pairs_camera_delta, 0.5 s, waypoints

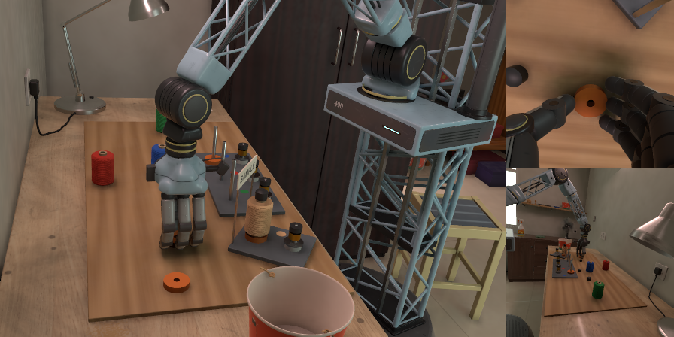R -157 130 1103, -10 91 39, 34 40 -85, 41, tips 0 -32 175, 30 28 178, 0 32 178, -30 25 178. Camera 623, 11 -91 -41

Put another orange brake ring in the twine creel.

position x=+18 y=-80 z=-14 grip=-15 thumb thumb_x=+0 thumb_y=+4 thumb_z=-1 index index_x=+0 index_y=+0 index_z=+0 middle middle_x=+0 middle_y=-7 middle_z=-1 ring ring_x=+0 ring_y=-1 ring_z=+0
